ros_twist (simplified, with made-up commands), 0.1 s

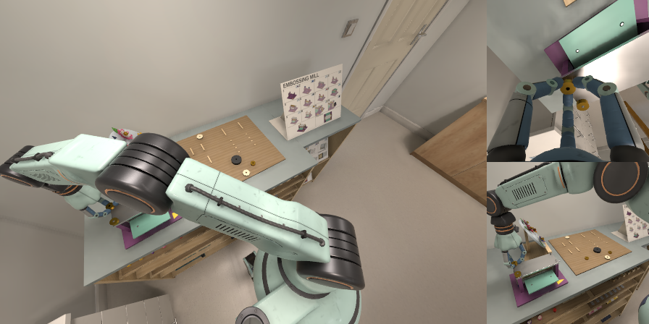R 434 501 131, 0 0 -100, -83 -55 0, 19, tips 0 -17 146, 15 9 146, -16 9 146. Base. Camera 33 176 691, 50 -27 -82, -47 -88 0

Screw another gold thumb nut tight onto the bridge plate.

twist: {linear: {x: 0.000, y: 0.000, z: -0.012}, angular: {x: 0.00, y: 0.00, z: -0.17}}
gripper: {position: 0.004}
thumb: {thumb_x: 0.000, thumb_y: 0.000, thumb_z: 0.000}
index: {index_x: 0.000, index_y: 0.000, index_z: 0.000}
middle: {middle_x: 0.000, middle_y: 0.000, middle_z: 0.000}
cmd_vel: {linear: {x: 0.000, y: 0.000}, angular: {z: 0.00}}
